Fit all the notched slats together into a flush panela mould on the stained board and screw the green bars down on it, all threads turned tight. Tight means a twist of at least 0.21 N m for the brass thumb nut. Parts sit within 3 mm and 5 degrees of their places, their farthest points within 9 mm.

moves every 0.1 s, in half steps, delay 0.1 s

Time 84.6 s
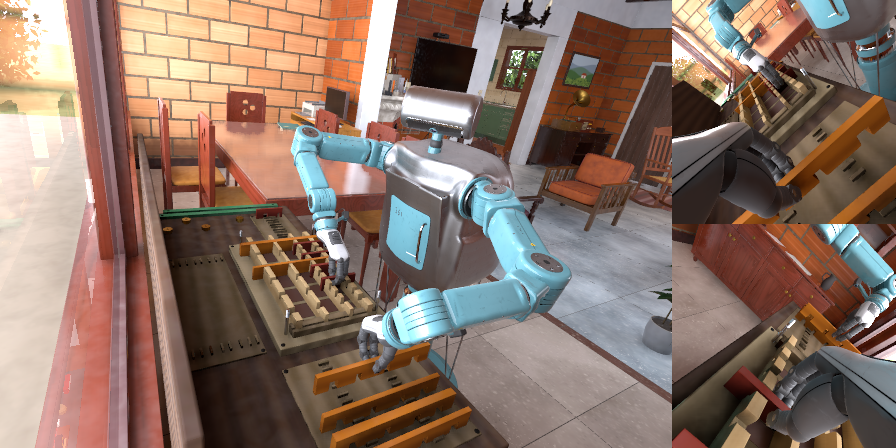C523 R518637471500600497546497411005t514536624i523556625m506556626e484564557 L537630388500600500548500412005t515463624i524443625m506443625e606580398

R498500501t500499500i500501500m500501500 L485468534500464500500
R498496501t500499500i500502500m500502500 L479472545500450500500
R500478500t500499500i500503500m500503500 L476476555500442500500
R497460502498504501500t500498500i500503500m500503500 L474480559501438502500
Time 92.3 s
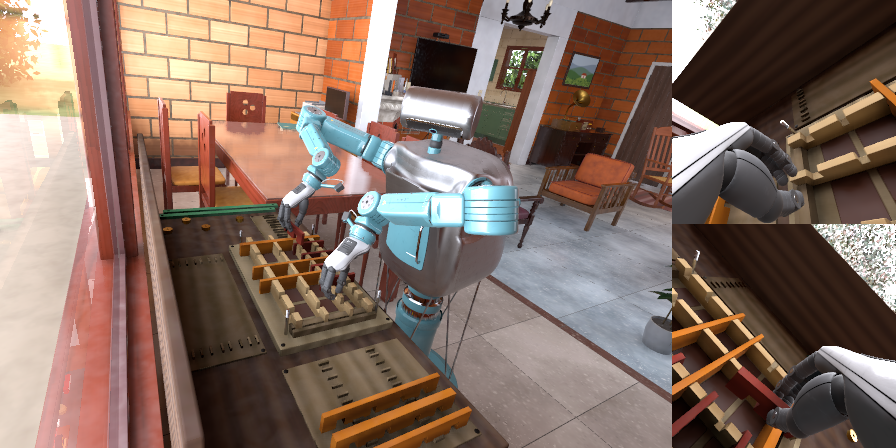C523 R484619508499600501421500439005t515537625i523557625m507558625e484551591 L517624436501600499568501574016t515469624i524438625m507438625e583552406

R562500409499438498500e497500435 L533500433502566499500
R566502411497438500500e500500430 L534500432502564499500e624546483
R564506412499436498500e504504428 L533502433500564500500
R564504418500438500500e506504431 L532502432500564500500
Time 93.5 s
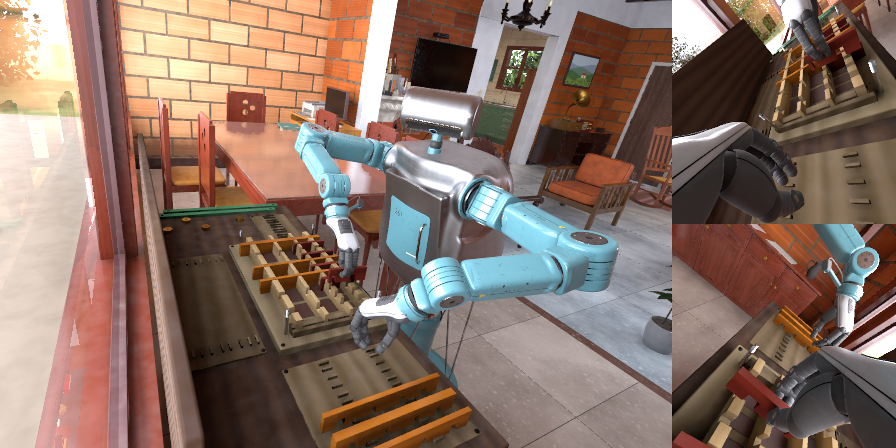C523 R523623458500600500538500407005t515537625i523557625m507558625e489560547 L537626394501600500585499448016t515469624i524438625m507438625e623567398

L530512440500562500500
R500502500 L525516449498552501500
R498500501498500501500 L517522462498536501500
L511518477499522498500
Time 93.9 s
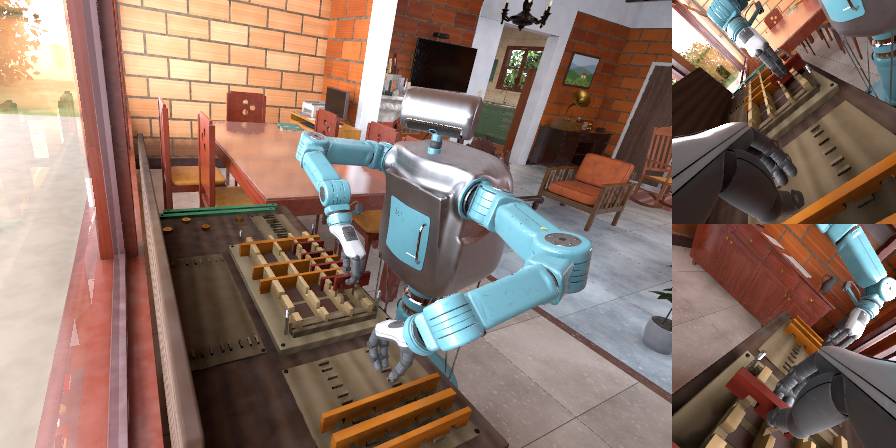C523 R526625456500600500547500412005t515537625i523557625m507558625e490564543 L543629382500600500555500417016t515469624i524438625m507438625e611569397

hold
R500500500
hold
hold
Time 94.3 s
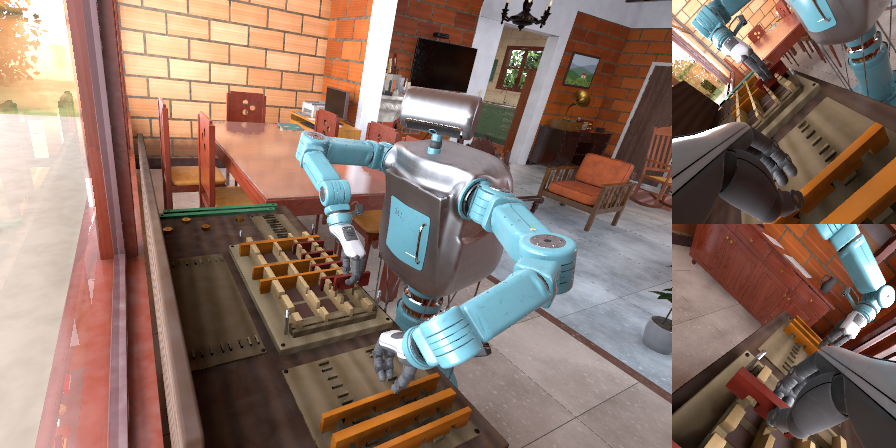C523 R526625456500600499547500412005t515537625i523557625m507558625e490564543 L545631379500600500547500412016t515469624i524438625m507438625e607570398

R500504500504504499500 L502514499
R501508502510506500500 L503526500
R501518502 L503536500
R502528499503502500500 L500538500t500497500i500503500m500503500
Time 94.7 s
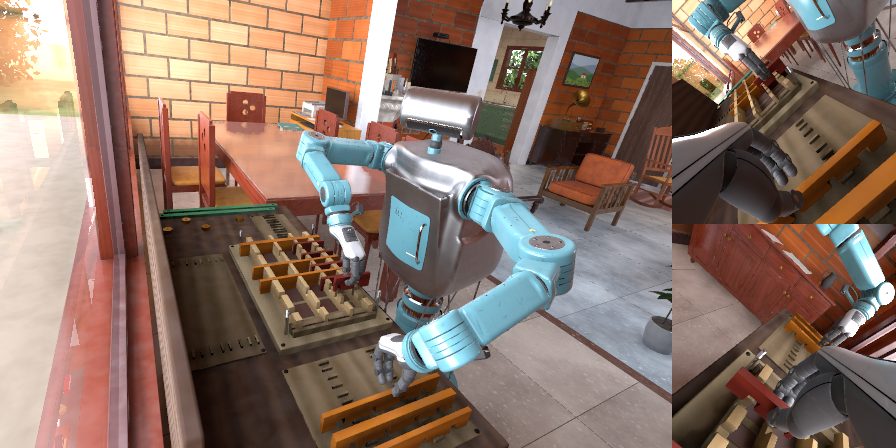C523 R526626456500600503545503411005t515537625i523557625m507558625e491564542 L545634379500600500547500412016t515469624i524438625m507438625e607571398

R500532500 L500534500t500495500i500505500m500505500e491508502
R500528500 L500526500t500495500i500505500m500505500e494504502
R500526500 L502514499t500495500i500505500m500505500e496500501
R500526500 Lt500499500i500502500m500501500e500502500
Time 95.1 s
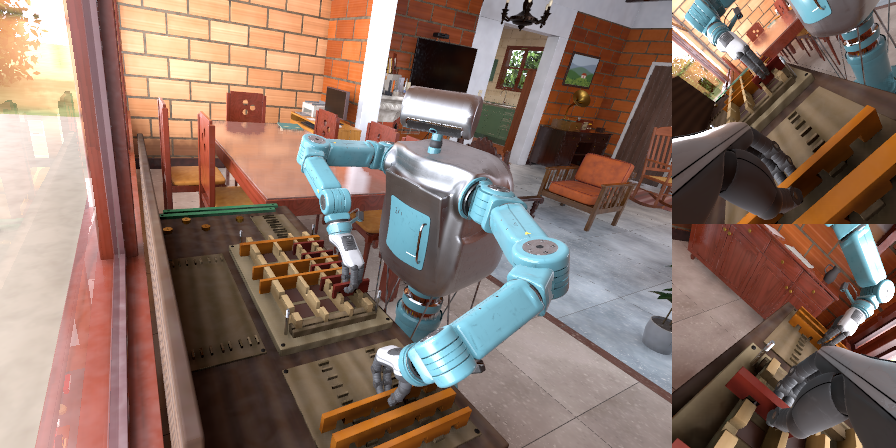C523 R526632456500600504544504410005t515537625i523557625m507558625e491567541 L545641379500600500547500412009t515465624i524442626m507442626e605573398

R500524500 Lt500495498i499502499m499502498
R500522500 Lt501490496i499504498m499504497
R500512500 Lt501486495i499506497m499506497
L500498500t501488496
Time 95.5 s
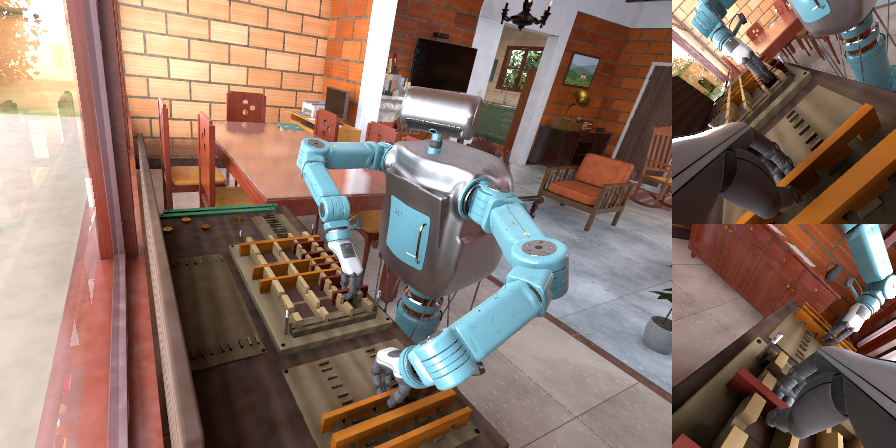C523 R526637456500600504544504410005t515537625i523557625m507558625e491570541 L545641379500600500547500412006t515464624i524443625m506443625e605573398

L500488500
L500474500
L498460501
L498454501
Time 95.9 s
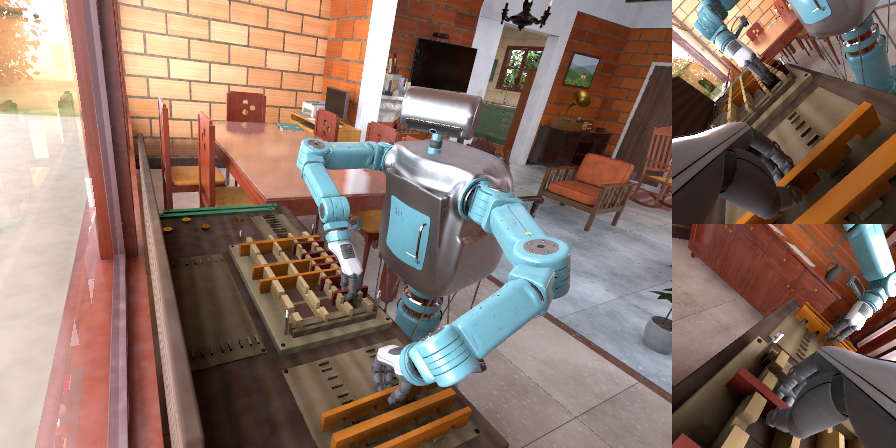C523 R526637456500600504544504410005t515537625i523557625m507558625e491570541 L545639379500600500547500412006t515464624i524443625m506443625e606572398

L500460500
L500472500
L500484500
hold
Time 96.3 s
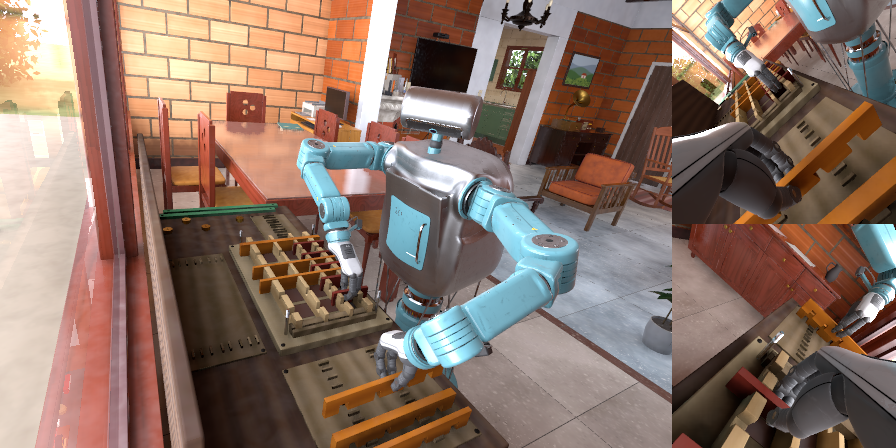C523 R526637456500600504544504410005t515537625i523557625m507558625e491570541 L545631379500600500547500412006t515464624i524443625m506443625e608569398

hold
hold
Rt501507498i500497499m500497499 L495484506
R500500500t499500500i500499500m500499500 L489468518
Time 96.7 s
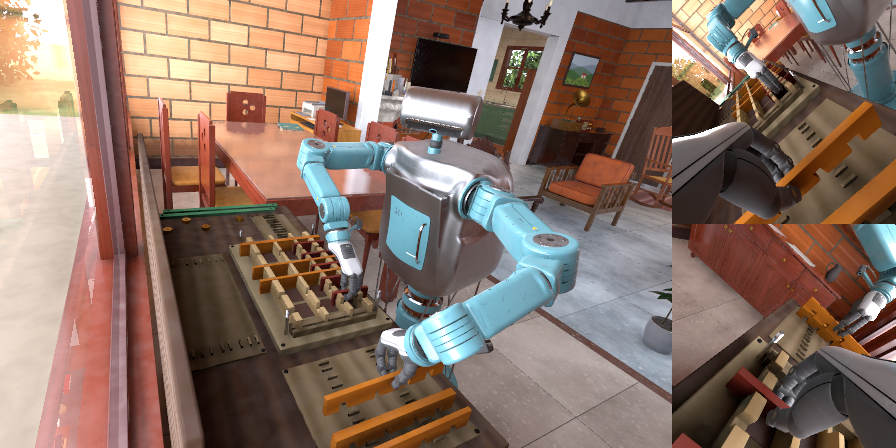C523 R526637456500600504544504410005t515537625i523557625m507558625e491570541 L545630380500600500547500412006t515464624i524443625m506443625e608569398

Rt500499500i500501500m500501500 L478460544e513480500
R500496500t500499500i500502500m500502500 L467460567e514476502
R500480500t500498500i500503500m500503500 L458464584e507478502
R497458502t500498500i500503500m500503500 L455472591
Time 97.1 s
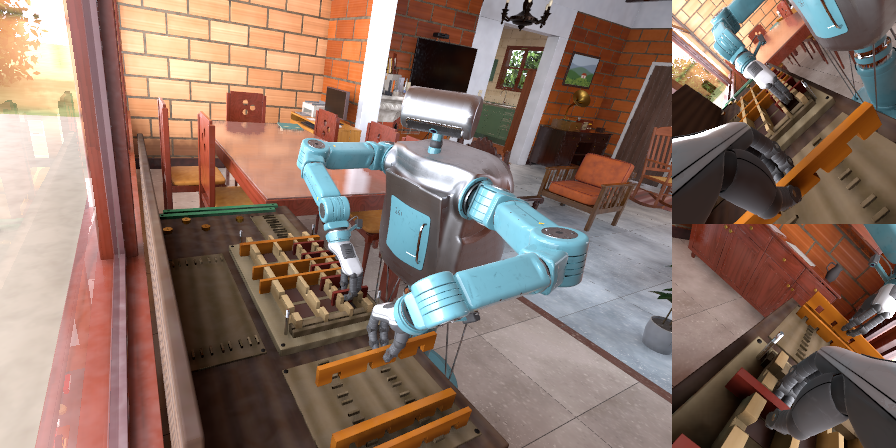C523 R526636456500600504544504410009t515535625i523559625m507560625e491570541 L540621390500600499547499412006t515464624i524443625m506443625e610566398

R488436514500504500500t500495499i500504500m500504500e491456522 L453478595
R479424528500508500500i500502500m500502500e485448536 L451482596
R460428550500512500500t501497499e475452563 L451484596
R446440568500514500500e470458584 L453488595
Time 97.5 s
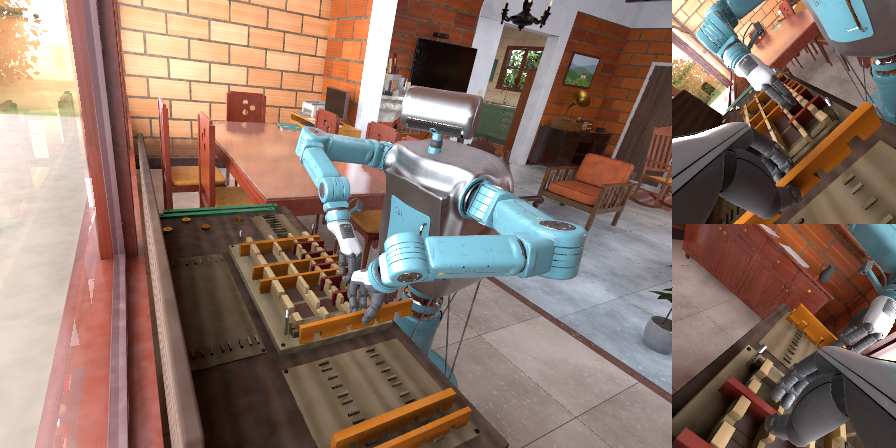C523 R523623460500600504541504409017t514531624i523563625m507563625e490562545 L530617410501600499547499412006t515464624i524443625m506443625e608562398

R437452579500516500500e473462595 L451490596
R435464583500518500500 L453492597
R432472586500520500500 L453494595e450480513
R432476586500520500500t500501500 L453496595501502502500e440482517
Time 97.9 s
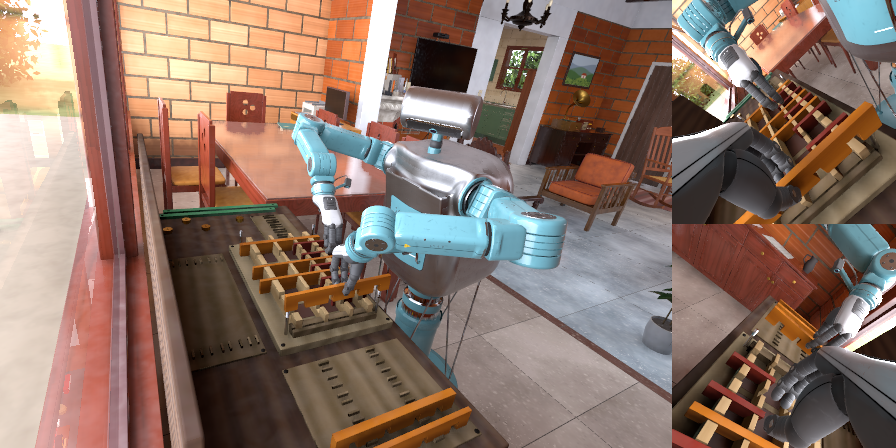C523 R509613477500600503529503404018t515530624i523563625m507563625e484554565 L520615431501600499547499412006t515464624i524443625m506443625e599560400

R430480587500520500500 L451496596e440484520
R430484587500518500500 L453498597501500502500e432486526
R430488587500518500500 L451500596e433484530
R430488587500520500500 L451502596e427488536
